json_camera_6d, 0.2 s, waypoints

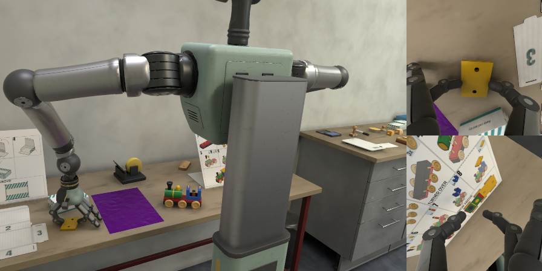R 260 58 1586, -6 76 65, 94 26 -22, 31, tips 0 -25 145, 23 102 129, 0 24 147, -23 103 129. L -482 319 1151, -8 96 28, -99 -4 -13, 44, tips 0 34 131, 23 -97 134, 0 -28 131, -23 -97 134. Base. Camera 669, 7 -96 -28
{"right": {"position": [0.260, 0.058, 1.586], "rotation": [0.336, -0.597, 0.728, 0.940, 0.264, -0.217], "gripper": 0.031, "thumb": [0.000, -0.025, 0.145], "index": [0.023, 0.102, 0.129], "middle": [0.000, 0.024, 0.147], "ring": [-0.023, 0.103, 0.129]}, "left": {"position": [-0.482, 0.319, 1.151], "rotation": [0.115, 0.285, -0.952, -0.990, -0.041, -0.132], "gripper": 0.044, "thumb": [0.000, 0.034, 0.131], "index": [0.023, -0.097, 0.134], "middle": [0.000, -0.028, 0.131], "ring": [-0.023, -0.097, 0.134]}, "base": [0.000, 0.000, 0.000]}

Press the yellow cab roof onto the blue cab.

{"right": {"position": [0.260, 0.058, 1.586], "rotation": [0.336, -0.597, 0.729, 0.940, 0.265, -0.216], "gripper": 0.031, "thumb": [0.000, -0.025, 0.144], "index": [0.023, 0.102, 0.129], "middle": [0.000, 0.025, 0.147], "ring": [-0.023, 0.103, 0.129]}, "left": {"position": [-0.482, 0.320, 1.151], "rotation": [0.115, 0.284, -0.952, -0.990, -0.039, -0.132], "gripper": 0.029, "thumb": [0.000, 0.031, 0.131], "index": [0.023, -0.098, 0.134], "middle": [0.000, -0.024, 0.130], "ring": [-0.023, -0.094, 0.136]}, "base": [0.000, 0.000, 0.000]}
